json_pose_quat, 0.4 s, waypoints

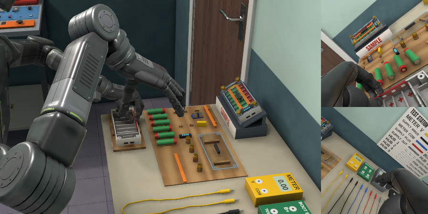R 434 -228 358, 0 0 -100, 100 0 0, 96, tips 15 -12 123, 21 106 124, 4 106 125, -13 107 122, -28 104 102. L 458 233 45, 27 -1 -96, -96 -5 -27, 1, tips 15 -38 124, 25 -53 126, 7 -54 124, -10 -43 56, -22 -42 51. Base. Camera 300 -1028 856, 16 84 -52, 98 -19 0
{"right": {"position": [0.434, -0.228, 0.358], "rotation": [0.000, 0.707, 0.707, 0.001], "gripper": 0.096, "thumb": [0.015, -0.012, 0.123], "index": [0.021, 0.106, 0.124], "middle": [0.004, 0.106, 0.125], "ring": [-0.013, 0.107, 0.122], "little": [-0.028, 0.104, 0.102]}, "left": {"position": [0.458, 0.233, 0.045], "rotation": [0.090, -0.717, 0.684, -0.100], "gripper": 0.001, "thumb": [0.015, -0.038, 0.124], "index": [0.025, -0.053, 0.126], "middle": [0.007, -0.054, 0.124], "ring": [-0.010, -0.043, 0.056], "little": [-0.022, -0.042, 0.051]}, "base": [0.000, 0.000, 0.000]}

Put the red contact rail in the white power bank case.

{"right": {"rotation": [0.001, 0.707, 0.707, 0.000]}, "left": {"gripper": 0.004, "thumb": [0.015, -0.038, 0.123], "index": [0.025, -0.055, 0.126], "middle": [0.007, -0.056, 0.125], "ring": [-0.010, -0.043, 0.057], "little": [-0.022, -0.041, 0.053]}}
